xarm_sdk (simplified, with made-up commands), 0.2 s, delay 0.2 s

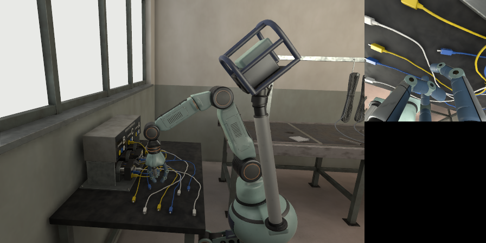R 413 74 60, -12 0 -99, -6 -100 0, 29, tips 0 29 103, 17 10 147, -17 10 147. Base. Camera 253 1047 599, 5 -97 -24, -100 -6 3
arm.set_servo_cartesian([413.3, 73.6, 59.5, 179.8, 6.7, -3.3])
arm.set_gripper_position(174)
arm.move_thumb(0.0, 28.5, 102.5)
arm.move_index(17.0, 10.2, 147.0)
arm.move_middle(-16.9, 9.6, 146.6)
base.move(0.0, 0.0, 0.0)

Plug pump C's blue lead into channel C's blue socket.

arm.set_servo_cartesian([424.0, 63.6, 60.5, 184.0, 5.5, 0.4])
arm.set_gripper_position(169)
arm.move_thumb(0.0, 28.4, 102.6)
arm.move_index(16.3, 9.9, 147.3)
arm.move_middle(-16.6, 9.3, 146.6)
base.move(0.1, 0.0, 0.0)
